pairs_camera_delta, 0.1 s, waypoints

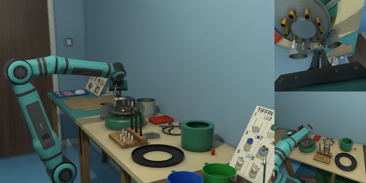R -118 25 2056, -3 63 78, -100 3 -6, 7. Camera 614, -2 -98 -20

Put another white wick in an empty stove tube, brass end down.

position x=+1 y=+10 z=+7 rotation rx=+0.2 ry=+0.6 rz=+0.0 grip=-7
